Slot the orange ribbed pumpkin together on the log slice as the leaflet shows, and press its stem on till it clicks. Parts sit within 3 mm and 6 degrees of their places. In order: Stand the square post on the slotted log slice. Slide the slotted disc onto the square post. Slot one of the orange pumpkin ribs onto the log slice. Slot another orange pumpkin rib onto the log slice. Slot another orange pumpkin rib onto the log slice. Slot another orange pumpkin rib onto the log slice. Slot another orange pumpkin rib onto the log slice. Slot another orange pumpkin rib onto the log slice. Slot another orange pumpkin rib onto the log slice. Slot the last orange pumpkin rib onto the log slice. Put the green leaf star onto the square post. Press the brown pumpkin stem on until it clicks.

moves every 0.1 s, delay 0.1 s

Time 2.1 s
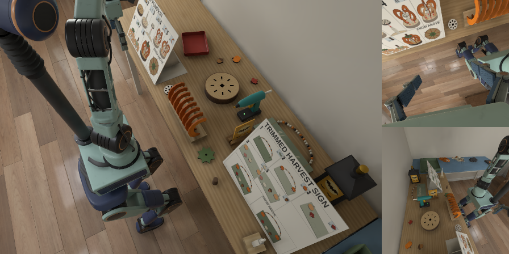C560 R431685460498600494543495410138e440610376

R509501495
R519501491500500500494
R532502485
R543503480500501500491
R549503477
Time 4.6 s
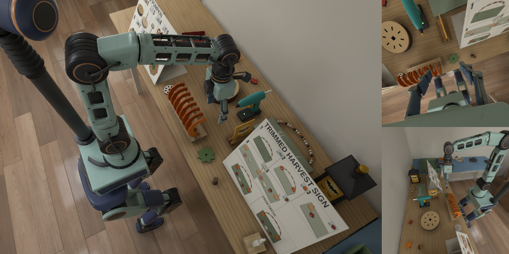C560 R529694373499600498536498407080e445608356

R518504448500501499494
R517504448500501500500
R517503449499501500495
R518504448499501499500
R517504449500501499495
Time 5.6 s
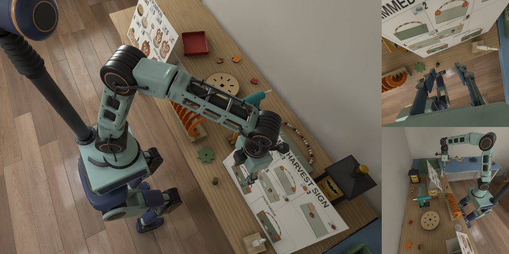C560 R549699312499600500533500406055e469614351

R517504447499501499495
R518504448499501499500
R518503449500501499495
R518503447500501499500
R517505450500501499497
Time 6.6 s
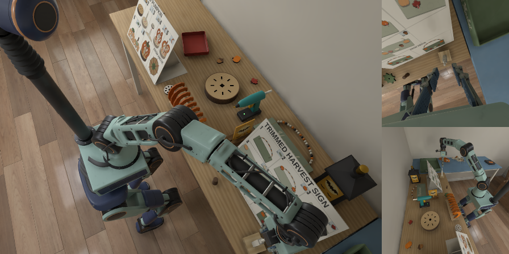C560 R563709271500600500530500405042e495636327

R500502500
hold
R500500501
hold
hold
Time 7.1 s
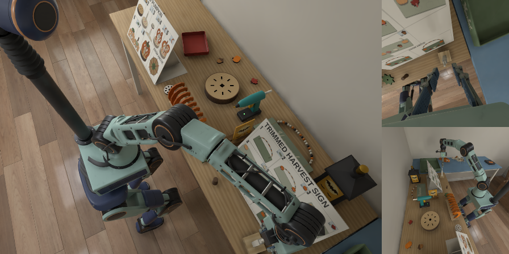C560 R563709271500600500530500405042e495635327

hold
R500507501500500501500
R500515502501500501500
R500525501
R499530500
R500534500
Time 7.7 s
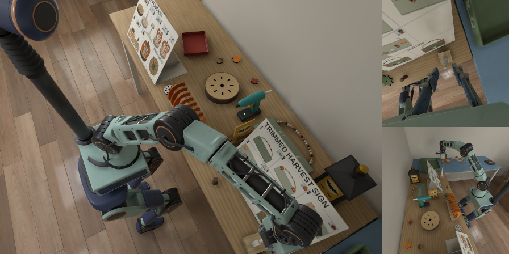C560 R563717271499600501530501405042e496637327

R501534501
R501529500
R500521500
R499515500
R500510500
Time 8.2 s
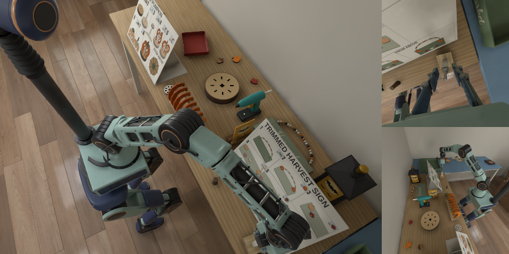C560 R563733271499600501530501405042e499640327

R500505500
hold
hold
hold
R500500500500499500460
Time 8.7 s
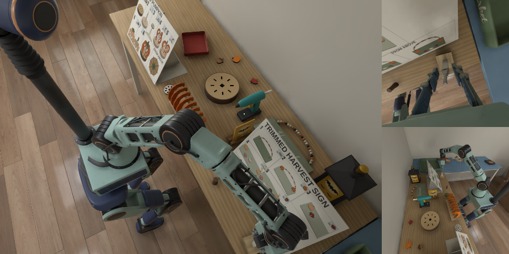C560 R563735271500600501530501405042e499640326

R500500500500499500460
R500500500500500500460
R500500500500500500466
hold
hold
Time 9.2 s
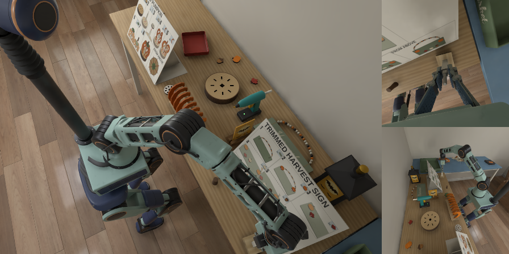C560 R563735272500600501531501405017e499640326

hold
hold
R500490500
R500480502
R497469509
R493466518500499500500
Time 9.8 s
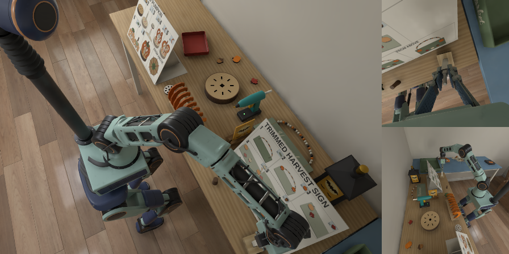C560 R562727273500600501531501405017e497637328

R488475533500498501500
R484490545500497501500e481474531
R483498551500496501500
R482498552501496501500
R483498550501496501500
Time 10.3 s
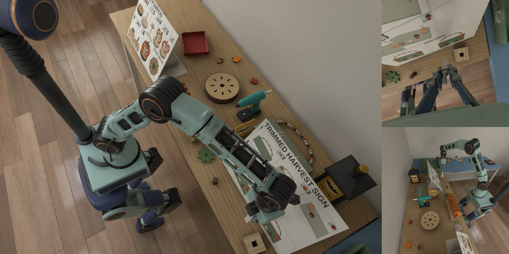C560 R554720297500600500537500407017e484622343

R483499550501496500500
R483499551500496500500
R483498549500496501500
R483499551501496501500
R483499550501497501500
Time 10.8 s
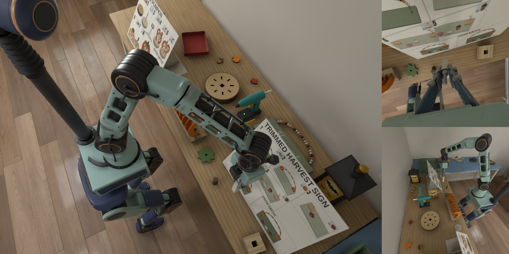C560 R544719327500600500544500410017e469614353

R482498551501497501500
R483498550501496500500
R484499552501496500500
R485499551501496501500
R487499551501496501500
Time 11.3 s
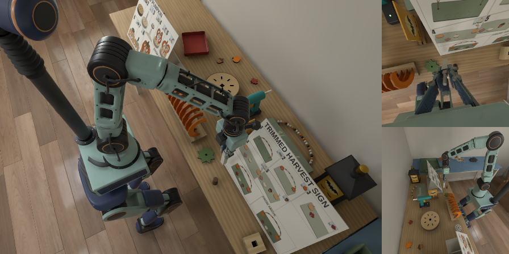C560 R535718352500600500550500413017e456610357

R488498552501496500500
R489498553500496500500
R492498553501496500500
R494499552501496501500
R495499553501496501500
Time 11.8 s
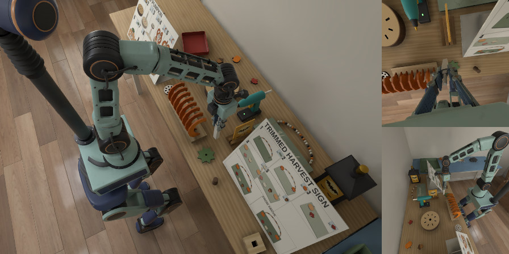C560 R530717381499600500556500417017e454609361

R497499553501496500500
R500498553501496500500
R504498554501496500500
R507499552501497500500
R510499552501497500500
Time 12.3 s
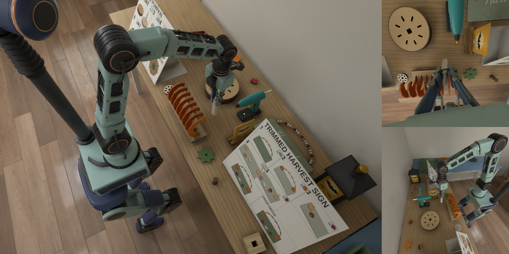C560 R532717414499600500562501422017e461612371

R512499551501496499500
R514498552501496499500
R515498550500496499500
R516499550501496500500
R516501550501497500500
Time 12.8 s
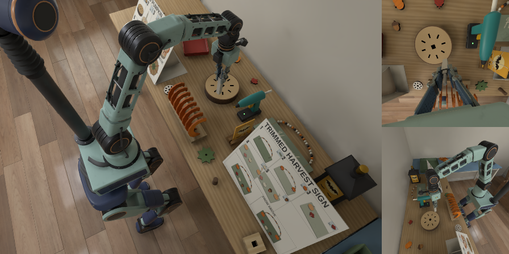C560 R539716439499600500568501427017e474622386

R514508543501497499500
R510515533
R505516519501499499500
R502514506
R500507500
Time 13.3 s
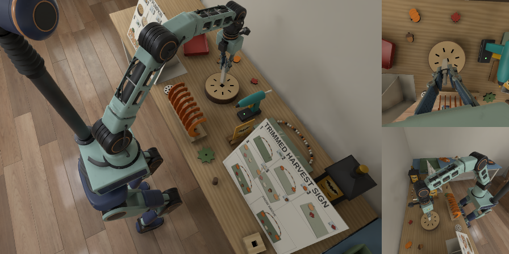C560 R543723454499600500570500429017e481631396

R500502499
hold
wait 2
R500500497
R499501494
R499502494
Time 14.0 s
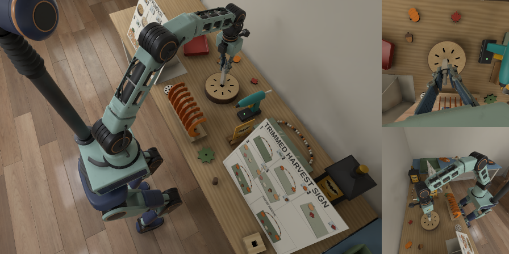C560 R543723453500600500570501429017e480631395

R500503497
R501505499
R500508500
R500509500
R499510500
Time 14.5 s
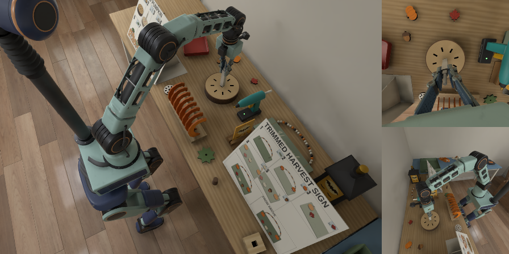C560 R543726452499600501570501429017e481631395

R500510500
R500509500
R500505500
hold
hold
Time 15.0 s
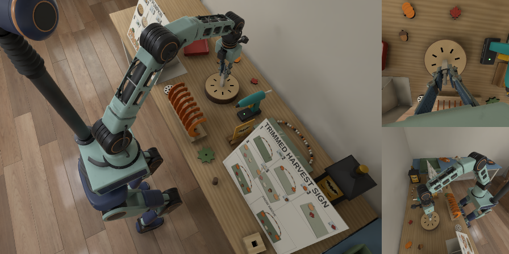C560 R543730452499600500570501429017e482632395

R500501500500500500519
hold
hold
hold
hold
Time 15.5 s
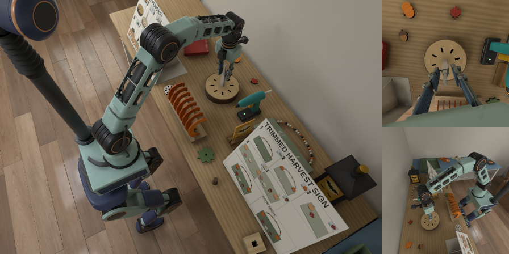C560 R543730452499600500570501429036e482632395

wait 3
R500490500
R500479500
R500465500
R499456500
R496451499500499500500
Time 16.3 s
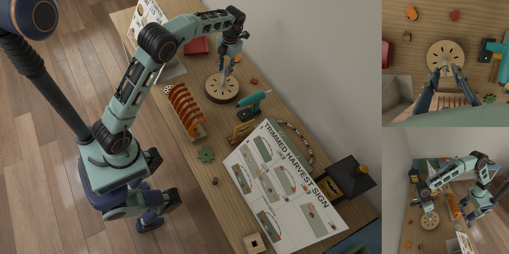C560 R543719452500600501570501429036e479629393

R490455499500496500509
R475479499500490500500
R460504499499485500515
R453518498499483500500
R452522499500482500509
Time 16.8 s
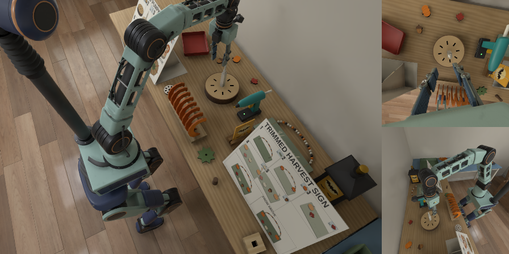C560 R530707451500600500581500442053e469620387

R453523498500482500500
R452523498499482501510
R453523499499482501500
R454522499500482500510
R453522499500482500500
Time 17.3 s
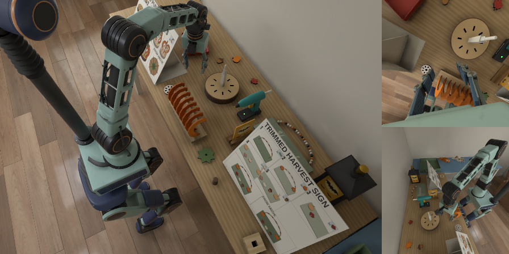C560 R503720450500600500596500473070e458614382

R454523498500483500508
R456528498500484501500
R461532499499486501503
R472536500499490500500
R483537500500494500500
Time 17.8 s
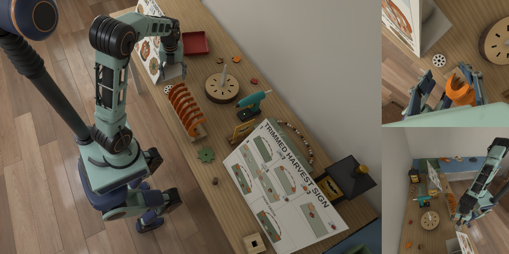C560 R480735450500600500600500503084e455614384

R493528499501497501500
R498516500
R500507500
R500503500500500500500
hold
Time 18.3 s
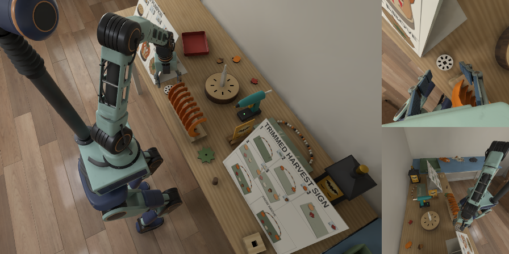C560 R477746449500600500600500507084e457616387

hold
hold
R500507503
R500514505499500500500e502507513
R500519504
R499520502
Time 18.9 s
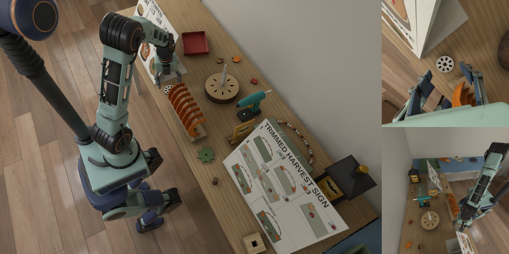C560 R477752451500600499600500507084e458619392

R500517500
R500512500
R500506499
hold
hold
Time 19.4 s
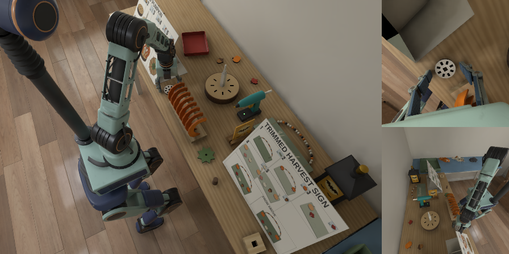C560 R477758451500600499600500507084e460621395

hold
R500500501500500500460
R500500501500500500460
R500500500500500500460
R500500500500500500460
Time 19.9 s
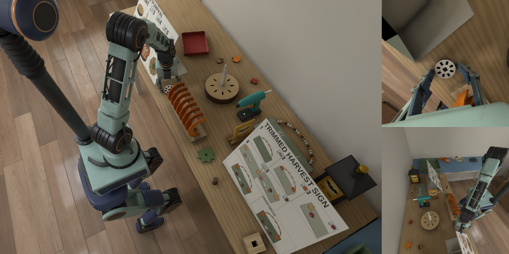C560 R477757451500600499600500507063e460621395

R500500500500500500460
R500500500500500500490
R500500500500500500490
R500500500500500500490
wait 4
R500490500
R500479500
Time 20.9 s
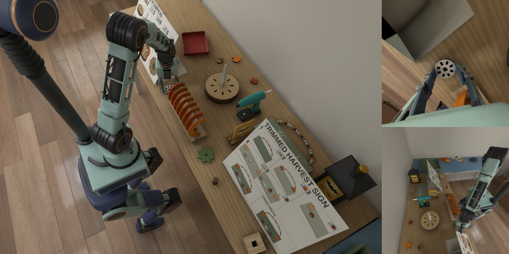C560 R477756451500600499600500507057e460620394

R503466499500499500500
R509458499500498500500
R517454500500497500500
R524455501500496501500
R532461501499494501500
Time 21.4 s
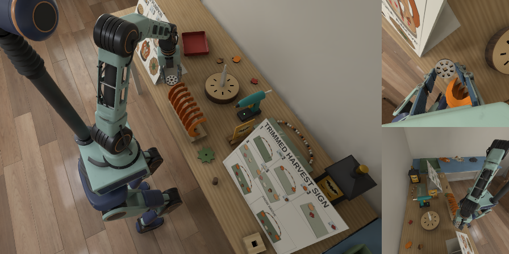C560 R484733451500600500599500512057e456614383

R539467500499492500500
R545472500500491499500
R546477500500492499500
R548477500500492500500
R548477501500491500500
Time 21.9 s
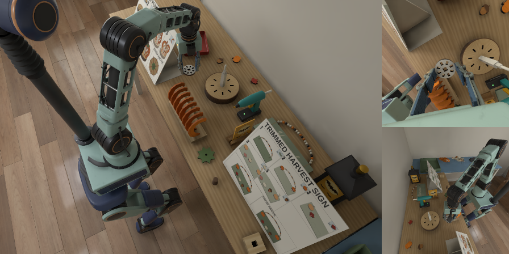C560 R507718451499600500596501527057e463616382

R548477501500491499500
R547478500500491499500
R547478500500491499500
R546480501500491499500
R542488501500492499500
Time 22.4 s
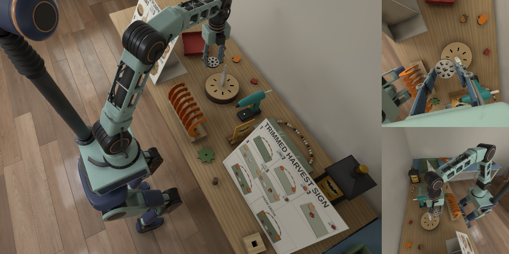C560 R534705452499600500590500544057e476624386

R534500501500494499500
R519508501500496499500
R507511500
R501507500
hold
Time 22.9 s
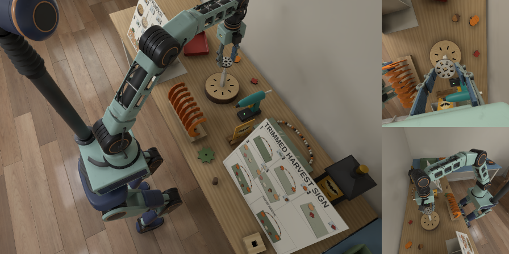C560 R543708452500600500587500549057e482629389

R499501500
hold
hold
hold
R501502500
R502506501
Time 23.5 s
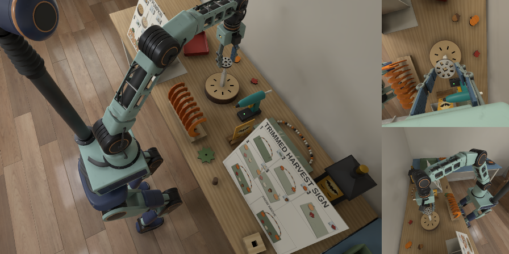C560 R543709452500600500587500549057e482628388

R501510500
R500513500
R500516500
R500519500
R500517500
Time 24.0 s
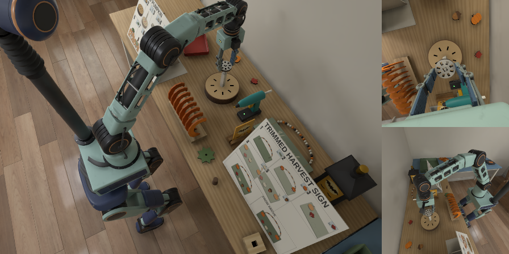C560 R543716452500600500587500549057e483630389

R500514500
R500512500
R500511500
R500509500
R500508500
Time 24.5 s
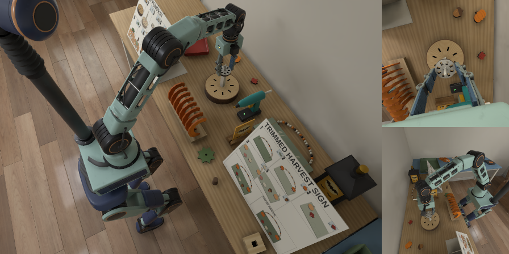C560 R543723452500600500587500549057e484631390

hold
hold
R500501500
hold
R500501500500500500518
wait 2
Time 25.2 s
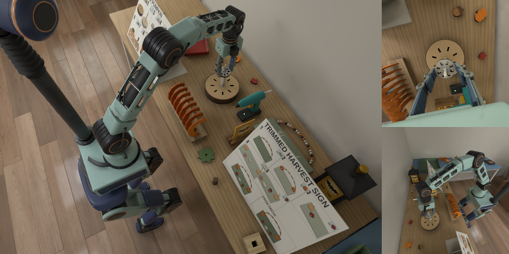C560 R543724452500600500587500549064e484631390

hold
hold
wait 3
R500490500
R499479500500499500497
R494467498500496500500
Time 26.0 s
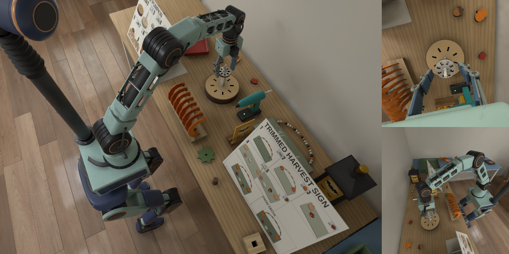C560 R543721452500600500587500549076e484630389

R489462496500492500492
R482470493500487500500
R478482492499483500494
R476491491499481500500
R476497491499481501494
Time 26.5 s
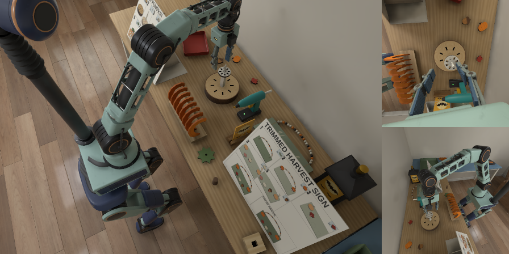C560 R535706449501600500573499568062e475622382

R476500491500481501500
R476501492500481500494
R476501491499482500500
R477501491499482501494
R477501492500481501500
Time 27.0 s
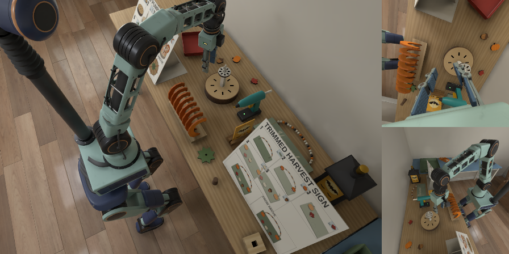C560 R521706444501600500544500590049e467616376

R476501492500481500494
R475501491499481500500
R475501491499481501494
R477501491500481501500
R476501491500481500494
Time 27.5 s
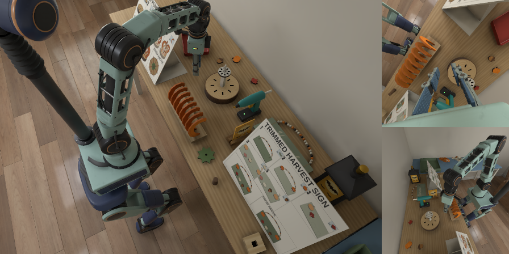C560 R508707439500600500509500600034e457611369

R476501491500482500500
R476501492500481500494
R476502491499481501500
R476503491499482501495
R478510492500483500500
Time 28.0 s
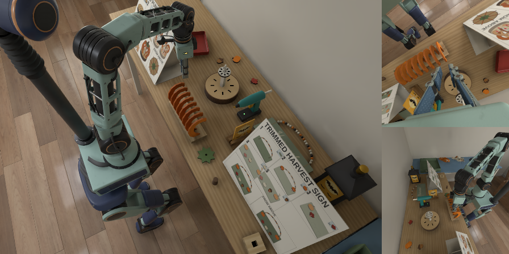C560 R495708434500600500473500596021e447609364

R481516493500485500500
R488517496499490500500
R496514499
R499508500
hold
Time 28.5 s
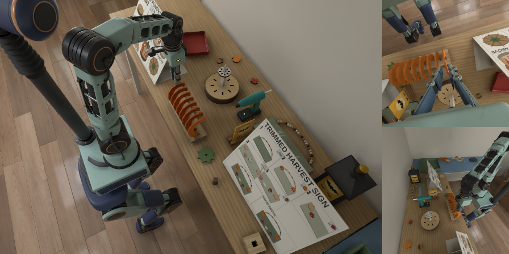C560 R488715431501600499455501589019e445608364

hold
hold
hold
R502507501500500501500
R503515502
R502520501
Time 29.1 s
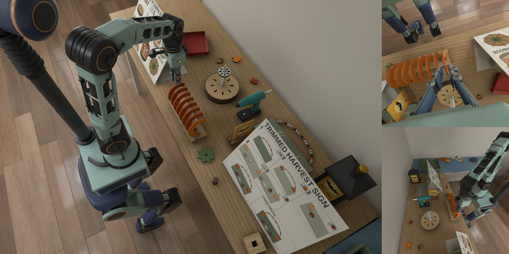C560 R488719432500600499456500590019e447609365

R500519500
R500515500
R500511500
hold
hold
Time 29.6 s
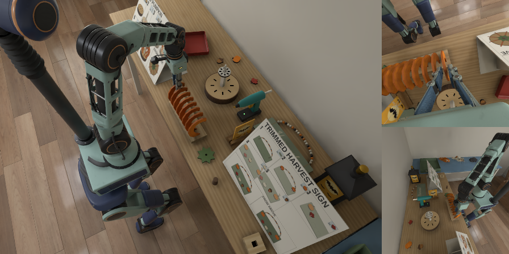C560 R488726432500600499456500590018e451610367

R500500501
hold
R500500500500500500481
hold
hold
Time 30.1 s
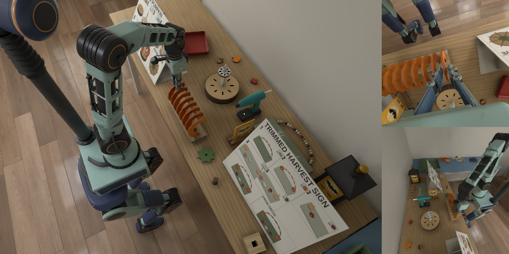C560 R488726432500600500456500590012e451610367

hold
hold
hold
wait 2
R500490500
R501479501
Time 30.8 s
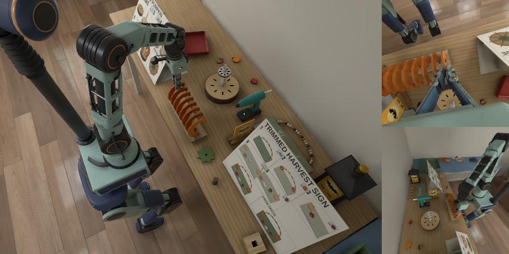C560 R488725432500600499456500590005e450609367

R503473504500505500500
R506472509500511500500
R509480513500515501500
R510489515500518501500
R511496516500519500500
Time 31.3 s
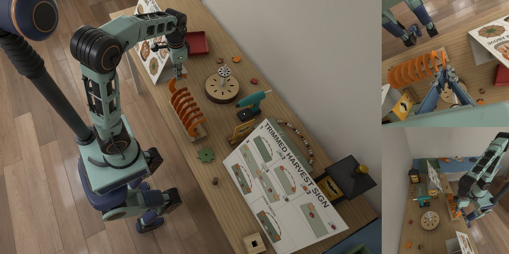C560 R491713437499600500472500596005e451610367

R511497516500519499500
R512497516500519500500
R512498516500519500500
R511498516501519500500
R510497516501519500500
